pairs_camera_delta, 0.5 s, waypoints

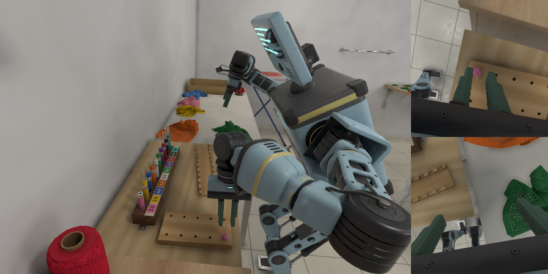R 101 -182 1124, -30 84 45, 7 -45 89, 110. L 58 226 602, -4 98 20, -100 -5 3, 21. Base. Camera 567, 4 -89 -45

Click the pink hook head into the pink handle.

R: position x=+0 y=+0 z=+0 | L: position x=-2 y=+41 z=+20 rotation rx=+0.1 ry=+0.0 rz=+0.1 | base forward=+0 left=+0 turn_left=+0.0
